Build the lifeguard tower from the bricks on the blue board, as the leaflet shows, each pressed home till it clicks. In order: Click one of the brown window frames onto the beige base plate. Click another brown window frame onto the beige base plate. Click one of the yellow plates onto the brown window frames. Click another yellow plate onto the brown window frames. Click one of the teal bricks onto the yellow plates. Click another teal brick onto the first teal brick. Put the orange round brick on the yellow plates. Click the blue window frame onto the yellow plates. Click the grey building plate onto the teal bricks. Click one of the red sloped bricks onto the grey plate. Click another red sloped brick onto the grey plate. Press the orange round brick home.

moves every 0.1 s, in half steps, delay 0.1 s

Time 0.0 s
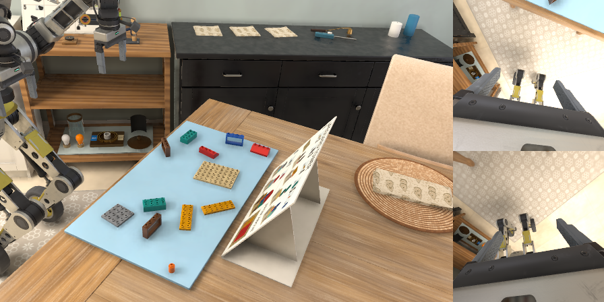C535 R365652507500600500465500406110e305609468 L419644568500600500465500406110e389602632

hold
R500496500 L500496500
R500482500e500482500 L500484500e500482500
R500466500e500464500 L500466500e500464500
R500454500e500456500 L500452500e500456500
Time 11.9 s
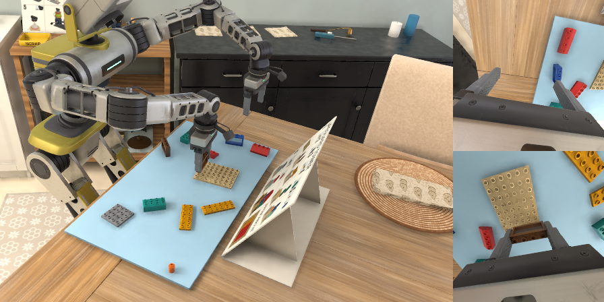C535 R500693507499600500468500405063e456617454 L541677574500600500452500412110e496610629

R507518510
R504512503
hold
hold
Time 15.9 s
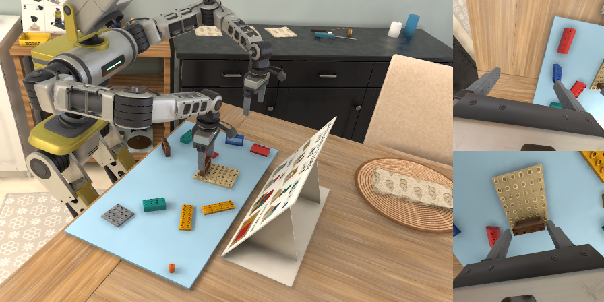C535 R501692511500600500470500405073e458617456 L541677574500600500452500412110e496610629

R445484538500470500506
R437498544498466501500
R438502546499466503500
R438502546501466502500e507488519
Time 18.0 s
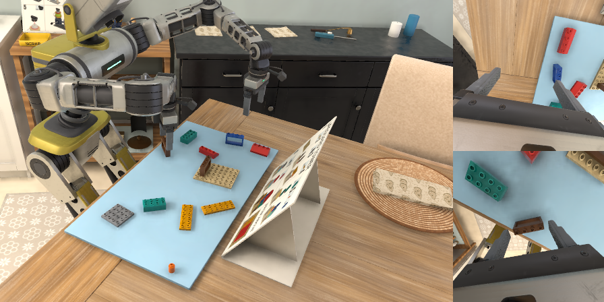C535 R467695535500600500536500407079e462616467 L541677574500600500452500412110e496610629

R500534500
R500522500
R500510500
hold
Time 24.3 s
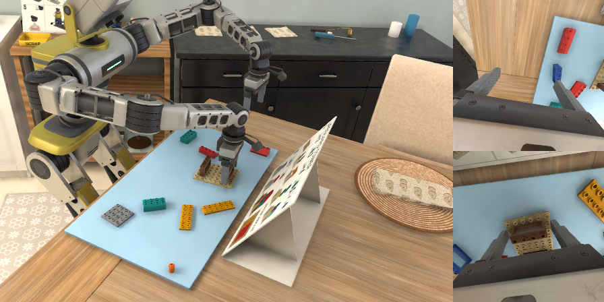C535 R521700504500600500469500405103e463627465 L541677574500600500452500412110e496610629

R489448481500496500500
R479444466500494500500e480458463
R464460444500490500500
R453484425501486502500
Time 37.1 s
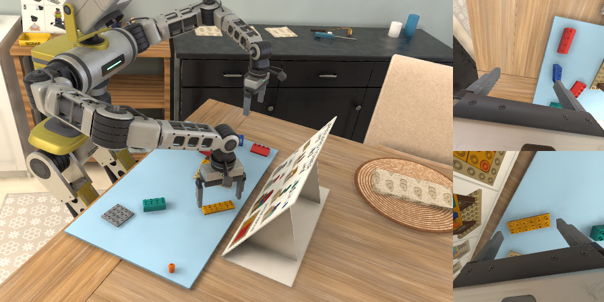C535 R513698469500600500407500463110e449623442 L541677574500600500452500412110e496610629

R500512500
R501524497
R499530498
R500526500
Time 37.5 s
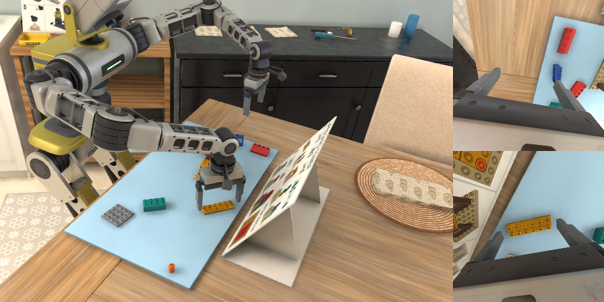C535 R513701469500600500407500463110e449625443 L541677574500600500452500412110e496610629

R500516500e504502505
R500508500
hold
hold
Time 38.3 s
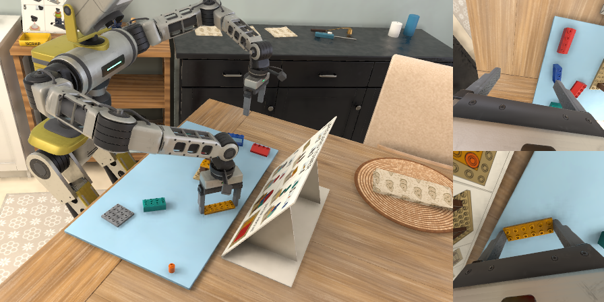C535 R513704469500600500407500463095e450626443 L541677574500600500452500412110e496610629

R500500500500500500490
R500500500500500500490
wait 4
R500480500
R500462504500502500500
R501452524500512500500
R500454545500520500500
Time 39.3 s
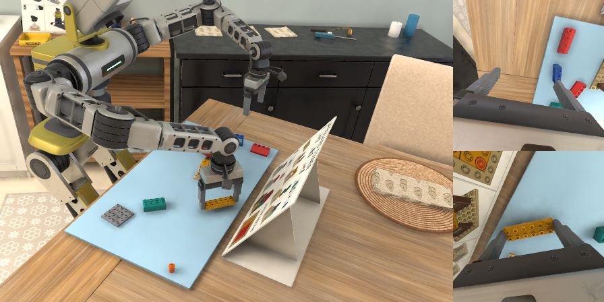C535 R513699470500600500406500465095e449624443 L541677574500600500452500412110e496610629

R499456563500528500500
R498462570501532502500
R499466572501534502500
R499466572500534500500
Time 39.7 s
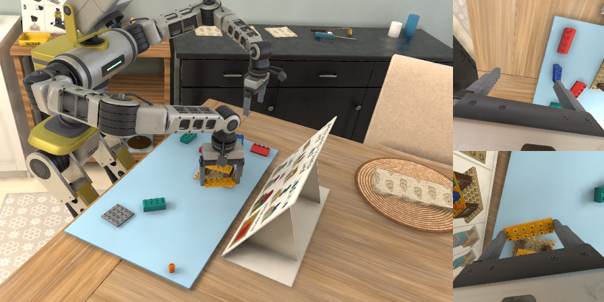C535 R513690483500600500401500485095e452618447 L541677574500600500452500412110e496610629

R497474572500534500500
R497484572500534500500
R499492572500534500500e521484543
R498496570500532500500
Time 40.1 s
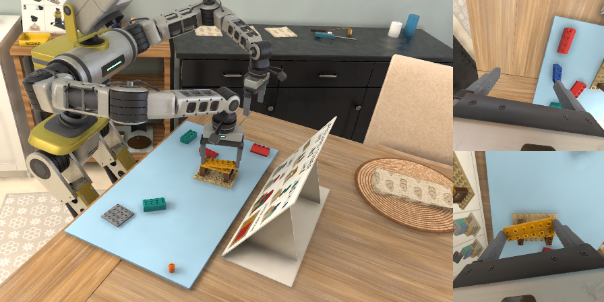C535 R512685501499600500401500514095e457614457 L541677574500600500452500412110e496610629

R500504560500528500500
R500514547502522499500
R500524527502512499500
R500526509
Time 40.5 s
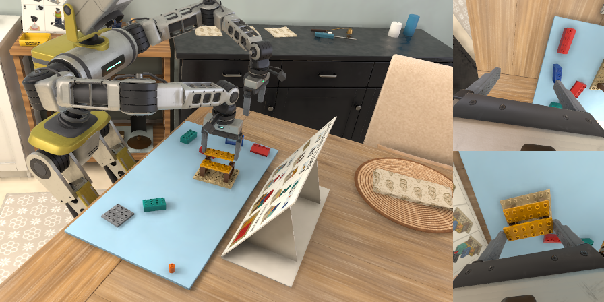C535 R512687511500600500405500530095e460614463 L541677574500600500452500412110e496610629

R499520503
R500512500
R500506500
hold
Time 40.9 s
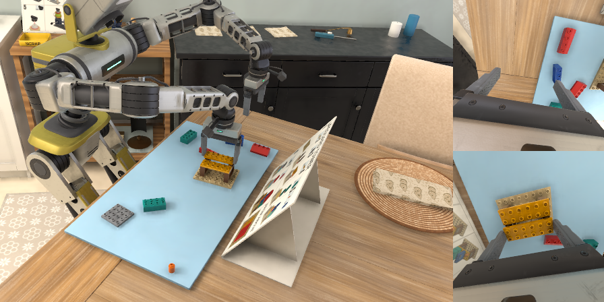C535 R512690511500600500405500530095e461616464 L541677574500600500452500412110e496610629

hold
hold
R500500500500502500500
hold
hold
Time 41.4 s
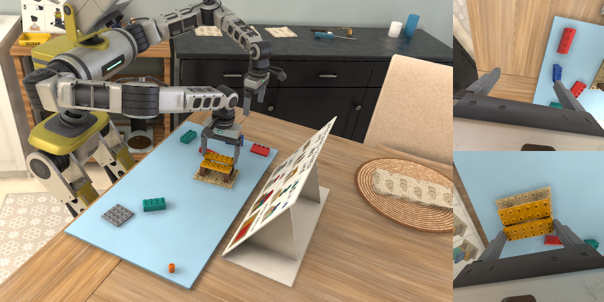C535 R512691511500600500405500531095e461616464 L541677574500600500452500412110e496610629

R500502500
R499506498500502500500
hold
hold
hold
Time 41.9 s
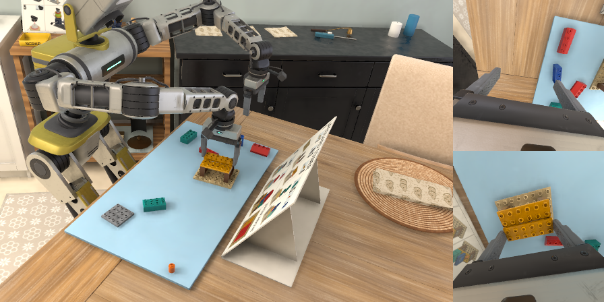C535 R512691511500600500405500532095e461616464 L541677574500600500452500412110e496610629

R500502500
R500504500
R500508500
R500510500
R500514500
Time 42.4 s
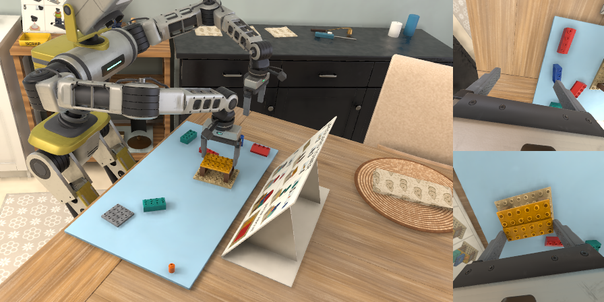C535 R512692511500600500405500532095e461617464 L541677574500600500452500412110e496610629

R500516500
R500520500
R500522500
hold
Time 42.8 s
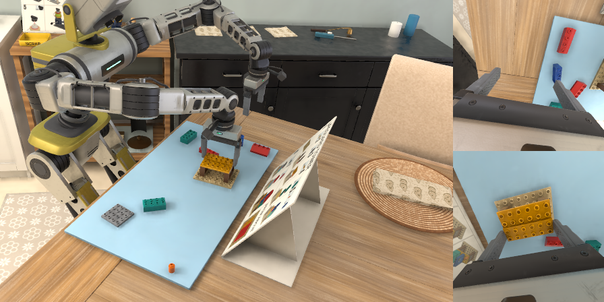C535 R512692511499600500405499532095e461617464 L541677574500600500452500412110e496610629

hold
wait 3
R500506500
R500500500498500501515
hold
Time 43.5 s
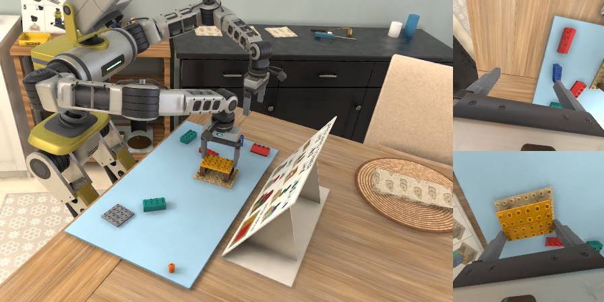C535 R512693511500600501405500532097e461617464 L541677574500600500452500412110e496610629

hold
hold
R500496500
R497480499
R494462496502498499500
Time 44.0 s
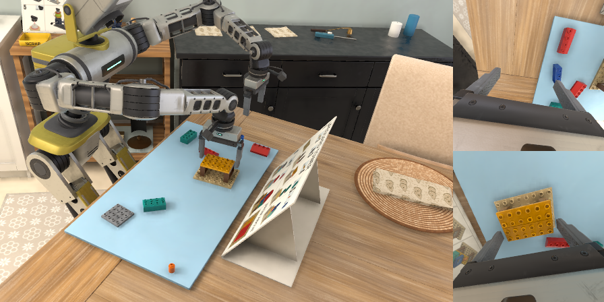C535 R512693511500600500405500532110e461617464 L541677574500600500452500412110e496610629

R478460477500492500500
R456470455500484500470
R438488437500476500500
R427502429501472502500e445482422
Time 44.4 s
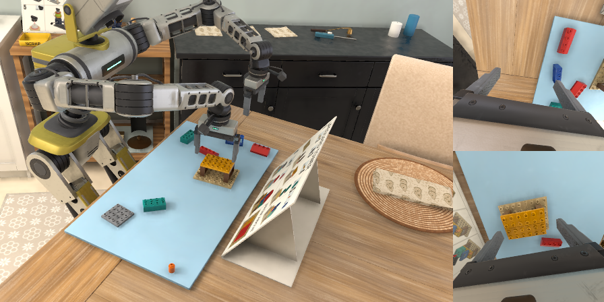C535 R507685506500600500403500526102e457612457 L541677574500600500452500412110e496610629

R424510426501472502500e439488425
R424512426500472500500e433496426
R426514425498472501500e430506429
R426514425498472501500e423508433
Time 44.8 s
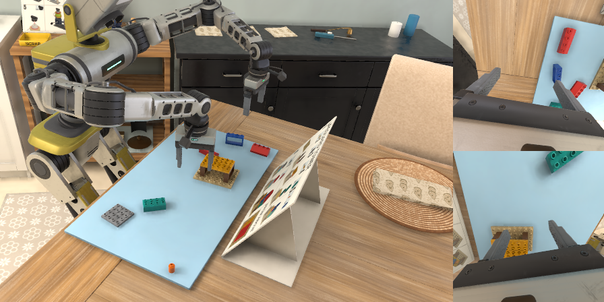C535 R491687491500600501400500505080e444610440 L541677574500600500452500412110e496610629

R424516426499472503500e416510436
R427516429501474502500e413512444
R436516438500478500500
R449516449498482501500
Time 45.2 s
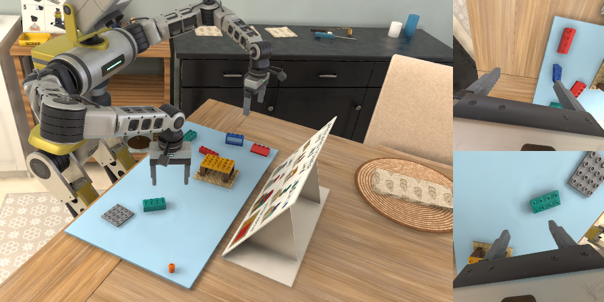C535 R475690475500600501401500484080e426612427 L541677574500600500452500412110e496610629

R466518467498488501500
R481520480498492501500
R491514491
hold
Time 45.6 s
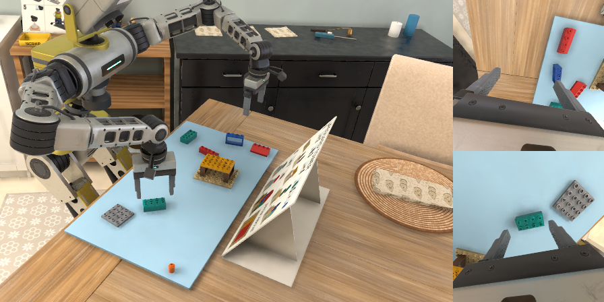C535 R467694467500600500403500474080e415615422 L541677574500600500452500412110e496610629

hold
hold
hold
R500514500
R500528500
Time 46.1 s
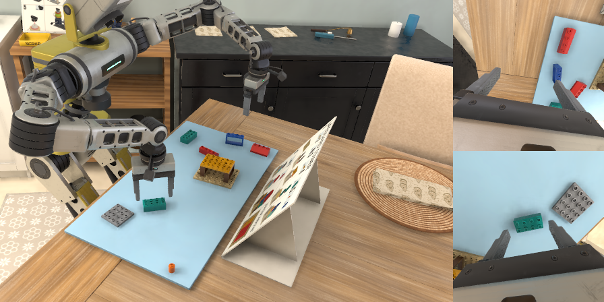C535 R467695466500600500403500474080e416616422 L541677574500600500452500412110e496610629

R499538498
R500540500
R500528500
R500512500
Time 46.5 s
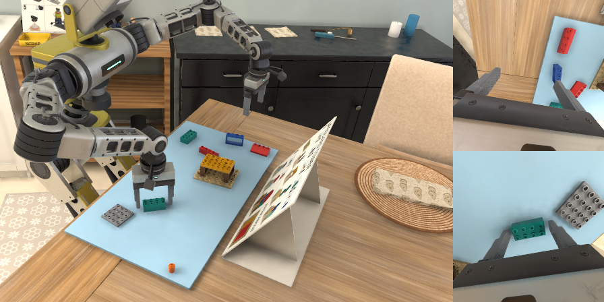C535 R466703466500600500404500474080e417619422 L541677574500600500452500412110e496610629

R500504500
hold
R500500500
R500500500500500500460
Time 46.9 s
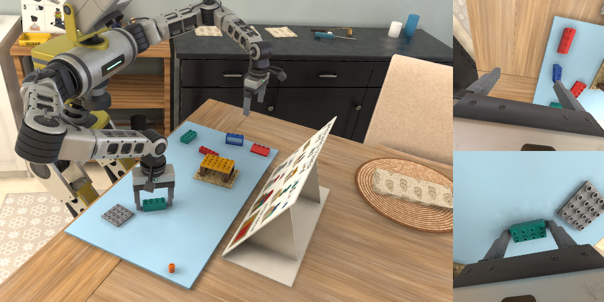C535 R467704466500600500403500474080e418619422 L541677574500600500452500412110e496610629

R500500500500500500460
R500500500500500500460
R500500500500500500490
R500500500500500500490
R500500500500500500490
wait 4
R501480502
R506462504500498500500
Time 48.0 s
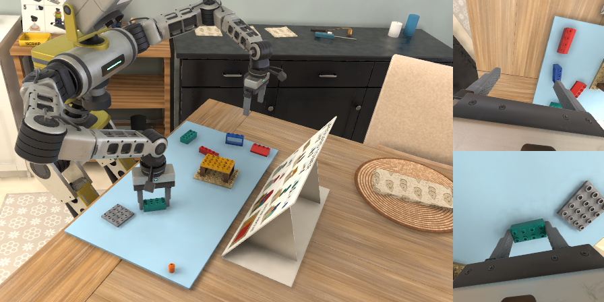C535 R467704466500600500403500474063e418619422 L541677574500600500452500412110e496610629

R523456515500488500500e516474510
R539462530501478502500e541476520
R553468541501470502500e559480529
R560476546500466500500e563484534
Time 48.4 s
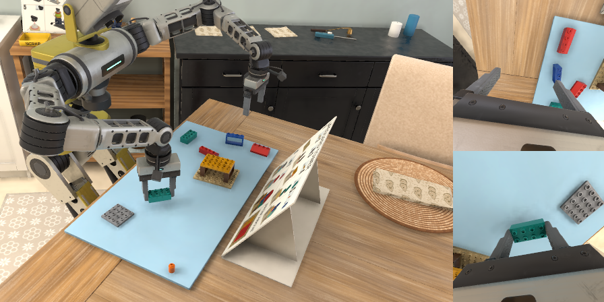C535 R471695470500600500406500466063e421615424 L541677574500600500452500412110e496610629

R563480547499466498500e563488538
R563480547502466499500e560492542
R563478547502466499500
R563478547500466500500
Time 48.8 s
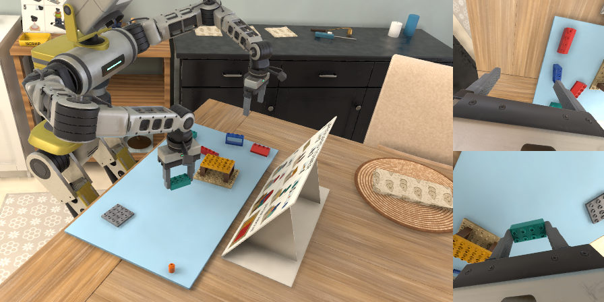C535 R485690480500600500418500443063e435612433 L541677574500600500452500412110e496610629

R563480547499466498500
R563480547499466498500
R563486547500466500500
R563490547500466500500
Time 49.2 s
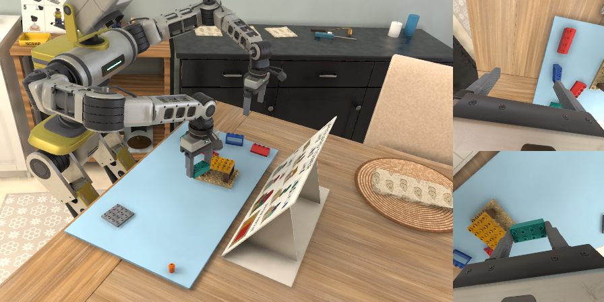C535 R500685491500600499438499422063e450613446 L541677574500600500452500412110e496610629

R562494545501466497500
R562494545501466497500
R552500539500470500500
R543506533500476500500
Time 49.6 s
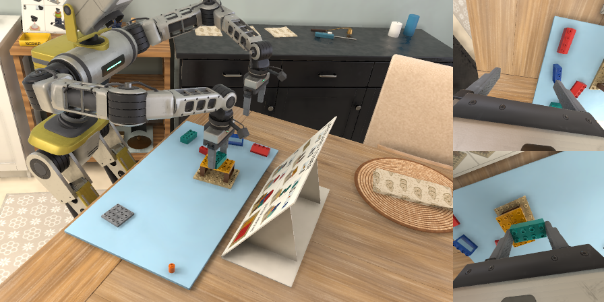C535 R512684500500600500457500410063e457615455 L541677574500600500452500412110e496610629

R528514520499486498500
R516522510499494498500
R506520504
R502512499500498500500
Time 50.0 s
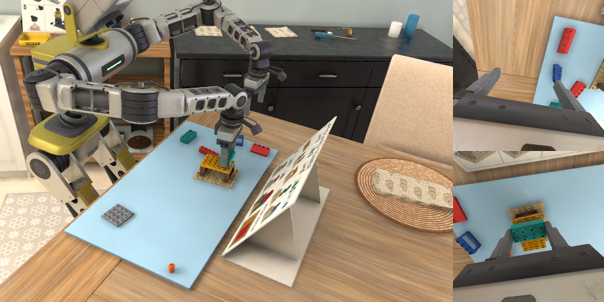C535 R518687505500600500468500405063e461619463 L541677574500600500452500412110e496610629

R500504500
hold
R500500500
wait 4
R500502500
R500506500
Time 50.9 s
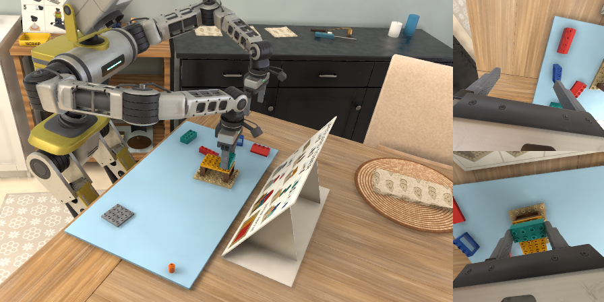C535 R519688505500600500469500405063e461620463 L541677574500600500452500412110e496610629

R500508500
R500508500
R500508500
R500510500
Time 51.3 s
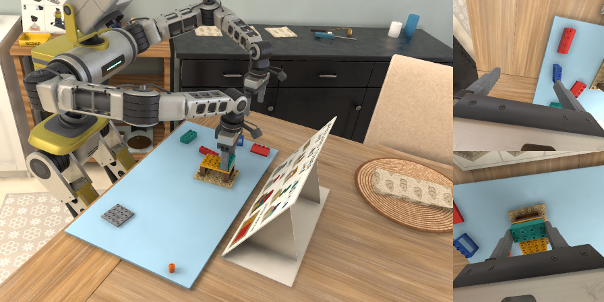C535 R519690505500600500469500405063e462621463 L541677574500600500452500412110e496610629

R500516500
R500520500
R500524500
R500528500
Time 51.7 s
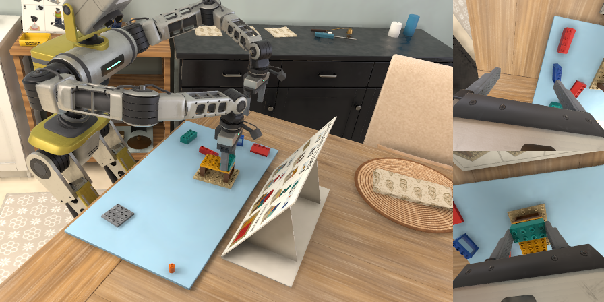C535 R519690505501600500469500405063e462621463 L541677574500600500452500412110e496610629

hold
hold
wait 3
R500512500
R500502500500500500510
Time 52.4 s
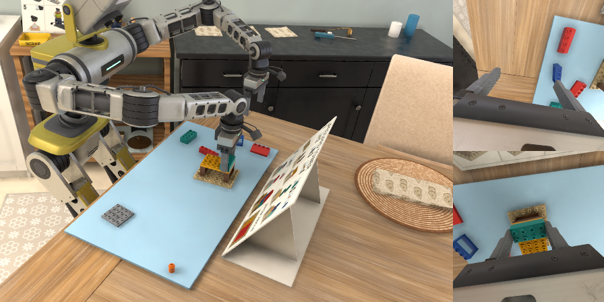C535 R519691505500600500469500405063e462621463 L541677574500600500452500412110e496610629

R500500500
hold
hold
R500496500 L497500499500500500469
